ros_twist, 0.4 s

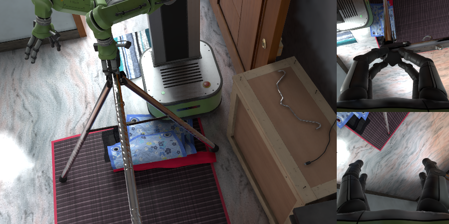R 217 -629 811, 22 -32 -92, 67 -64 38, 126, tips 18 -74 147, 18 74 147, -18 74 147, -18 -74 147. L 431 -333 874, 3 0 -100, 98 -20 3, 19, tips 19 19 146, 18 -17 145, -18 -19 146, -18 21 146. Camera 1465 -229 2064, -55 5 -84, 19 98 -6

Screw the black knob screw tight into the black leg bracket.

right_twist: {linear: {x: 0.000, y: 0.000, z: 0.000}, angular: {x: 0.00, y: 0.00, z: 0.00}}
right_gripper: {position: 0.126}
right_thumb: {thumb_x: 0.000, thumb_y: 0.000, thumb_z: 0.000}
right_index: {index_x: 0.000, index_y: 0.000, index_z: 0.000}
right_middle: {middle_x: 0.000, middle_y: 0.000, middle_z: 0.000}
right_ring: {ring_x: 0.000, ring_y: 0.000, ring_z: 0.000}
left_twist: {linear: {x: 0.005, y: -0.001, z: 0.000}, angular: {x: 0.05, y: 0.01, z: -2.20}}
left_gripper: {position: 0.004}
left_thumb: {thumb_x: 0.000, thumb_y: 0.000, thumb_z: 0.000}
left_index: {index_x: 0.000, index_y: 0.000, index_z: 0.000}
left_middle: {middle_x: 0.000, middle_y: 0.000, middle_z: 0.000}
left_ring: {ring_x: 0.000, ring_y: 0.000, ring_z: 0.000}
